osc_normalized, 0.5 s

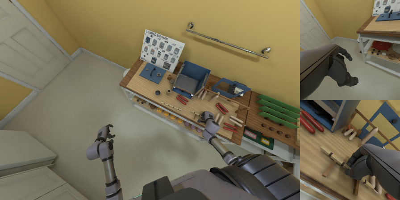R 232 -527 35, 4 -4 -100, 69 -72 6, 5, tips 15 36 124, 21 56 125, 5 55 125, -11 40 63, -27 38 57. L 362 237 126, 2 -27 -96, -99 -13 1, 36, tips 15 -11 124, 24 -81 126, 5 -43 74, -11 -40 66, -27 -38 59. Base. Camera 213 -19 935, 34 -12 -93, -33 -94 0

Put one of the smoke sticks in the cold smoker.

[0.023, 0.008, 0.277, 0.000, 0.000, 0.000, 1.00, 0.000, 0.000, 0.000, 0.000, 0.000, 0.000, 0.000, -0.007, -0.001, -0.001, 0.007, -0.035, -0.001, 0.006, -0.024, 0.000, 0.000, 0.000, 0.000, 0.000, 0.000, 0.25, 0.000, 0.000, 0.000, 0.000, 0.000, 0.000, 0.000, 0.000, 0.000, 0.000, 0.000, 0.000, 0.000, 0.000, 0.000, 0.000, 0.000, 0.000]
